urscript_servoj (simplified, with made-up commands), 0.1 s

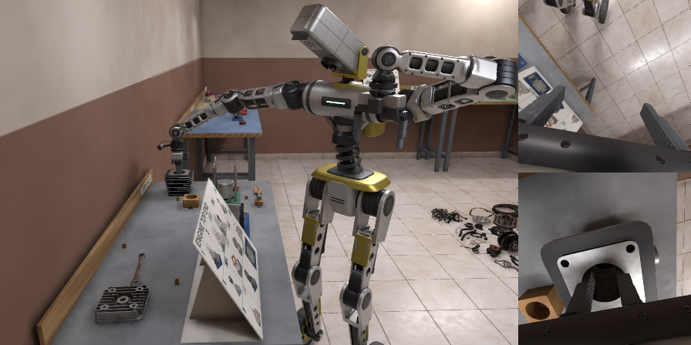R joints 53 79 -94 40 -61 60 -1, 271 -710 841, 0 -1 -100, -71 -70 0, 31. L joints 144 65 -119 121 -61 98 -128, 330 270 1183, 0 0 -100, 0 100 0, 110. Torso joints 479. Base. Camera 1298 727 1431, -70 -64 -32, -68 74 0
right: servoj([0.9300, 1.3798, -1.6439, 0.6963, -1.0676, 1.0427, -0.0221])
right: rq_move(184)
left: servoj([2.5162, 1.1264, -2.0735, 2.1035, -1.0628, 1.7049, -2.2316])
left: rq_move(0)
set_torso([0.479])
set_base([0.000, 0.000, 0.0000])

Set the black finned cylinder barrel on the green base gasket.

right: servoj([0.9455, 1.3918, -1.6423, 0.7161, -1.0862, 1.0496, -0.0080])
right: rq_move(177)
left: servoj([2.5160, 1.1285, -2.0741, 2.1035, -1.0639, 1.7052, -2.2332])
set_base([0.000, 0.000, 0.0002])
